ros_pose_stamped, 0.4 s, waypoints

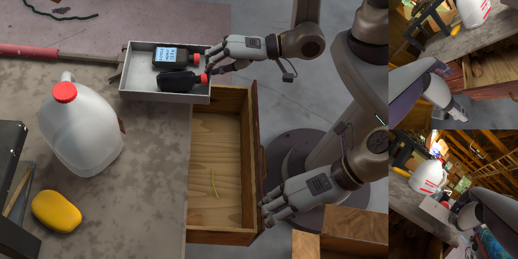R 559 -191 324, 54 -23 -81, 75 -31 59, 1, tips 17 49 135, 24 68 138, 6 65 137, -11 28 71. L 551 198 318, 0 0 -100, -100 7 0, 106, tips 17 11 136, 28 -114 138, 6 -115 138, -18 -115 134. Camera 875 321 1054, -24 -43 -87, -92 39 6
right_pose: {position: {x: 0.5585, y: -0.1910, z: 0.3245}, orientation: {x: 0.793, y: 0.525, z: 0.169, w: 0.259}}
right_gripper: {position: 0.0013}
right_thumb: {thumb_x: 0.0169, thumb_y: 0.0487, thumb_z: 0.1349}
right_index: {index_x: 0.0239, index_y: 0.0680, index_z: 0.1376}
right_middle: {middle_x: 0.0055, middle_y: 0.0650, middle_z: 0.1371}
right_ring: {ring_x: -0.0110, ring_y: 0.0276, ring_z: 0.0707}
left_pose: {position: {x: 0.5506, y: 0.1977, z: 0.3175}, orientation: {x: 0.680, y: -0.733, z: 0.000, w: 0.000}}
left_gripper: {position: 0.1056}
left_thumb: {thumb_x: 0.0166, thumb_y: 0.0109, thumb_z: 0.1361}
left_index: {index_x: 0.0283, index_y: -0.1139, index_z: 0.1376}
left_middle: {middle_x: 0.0055, middle_y: -0.1147, middle_z: 0.1378}
left_ring: {ring_x: -0.0175, ring_y: -0.1149, ring_z: 0.1338}

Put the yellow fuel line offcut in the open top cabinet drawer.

right_pose: {position: {x: 0.6232, y: -0.2218, z: 0.3268}, orientation: {x: 0.792, y: 0.521, z: 0.175, w: 0.267}}
right_gripper: {position: 0.0000}
right_thumb: {thumb_x: 0.0191, thumb_y: 0.0689, thumb_z: 0.1257}
right_index: {index_x: 0.0231, index_y: 0.0557, index_z: 0.1334}
right_middle: {middle_x: 0.0055, middle_y: 0.0541, middle_z: 0.1315}
right_ring: {ring_x: -0.0109, ring_y: 0.0278, ring_z: 0.0711}
left_pose: {position: {x: 0.5504, y: 0.1978, z: 0.3175}, orientation: {x: 0.680, y: -0.733, z: 0.000, w: 0.000}}
left_gripper: {position: 0.0922}
left_thumb: {thumb_x: 0.0167, thumb_y: 0.0029, thumb_z: 0.1366}
left_index: {index_x: 0.0279, index_y: -0.1060, index_z: 0.1383}
left_middle: {middle_x: 0.0055, middle_y: -0.1061, middle_z: 0.1378}
left_ring: {ring_x: -0.0172, ring_y: -0.1063, ring_z: 0.1338}
